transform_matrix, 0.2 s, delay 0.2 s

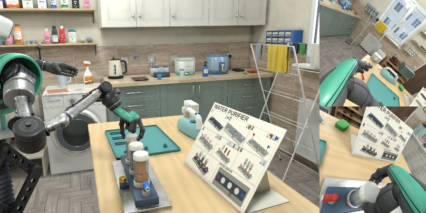R 282 -558 158, 1 0 -100, 38 -92 1, 47, tips 15 12 124, 24 74 126, 6 75 126, -10 43 56, -22 42 51. L 494 94 366, 1 -96 -27, -100 -4 8, 96, tips 15 12 123, 21 -106 124, 4 -106 125, -13 -107 122, -28 -104 102. Base. Camera -580 -1316 570, 79 56 -24, 58 -82 -2
right matrix: 0.924 0.382 0.012 0.282 0.382 -0.924 -0.004 -0.558 0.010 0.008 -1.000 0.158; gripper: 0.047; thumb: 0.015 0.012 0.124; index: 0.024 0.074 0.126; middle: 0.006 0.075 0.126; ring: -0.010 0.043 0.056; little: -0.022 0.042 0.051
left matrix: 0.085 -0.996 0.013 0.494 -0.271 -0.036 -0.962 0.094 0.959 0.079 -0.273 0.366; gripper: 0.096; thumb: 0.015 0.012 0.123; index: 0.021 -0.106 0.124; middle: 0.004 -0.106 0.125; ring: -0.013 -0.107 0.122; little: -0.028 -0.104 0.102
base: 0.000 0.000 0.000

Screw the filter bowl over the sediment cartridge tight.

right matrix: 1.000 -0.030 0.001 0.281 -0.030 -1.000 -0.004 -0.556 0.001 0.004 -1.000 0.158; gripper: 0.032; thumb: 0.019 0.036 0.120; index: 0.023 0.062 0.123; middle: 0.005 0.060 0.121; ring: -0.011 0.043 0.056; little: -0.021 0.041 0.051
left matrix: 0.085 -0.996 0.013 0.495 -0.270 -0.035 -0.962 0.095 0.959 0.078 -0.272 0.366
